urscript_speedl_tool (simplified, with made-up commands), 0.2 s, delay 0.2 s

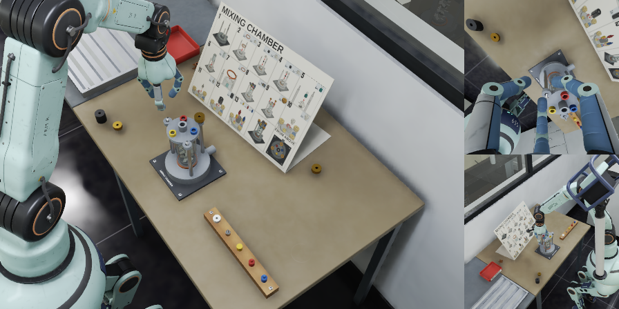R -191 1022 937, 0 100 -1, 88 -1 -48, 39, tips 0 -28 147, 23 13 146, -23 15 147. Base. Camera 1235, -1 81 59, 100 1 0

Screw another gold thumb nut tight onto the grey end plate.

speedl(in_tool([0.059, -0.205, 0.169, 0.01, -0.03, -1.63]), a=5)
rq_move(183)
set_thumb([0.000, 0.000, 0.000])
set_index([0.000, 0.000, 0.000])
set_middle([0.000, 0.000, 0.000])
set_base([0.000, 0.000, 0.00])
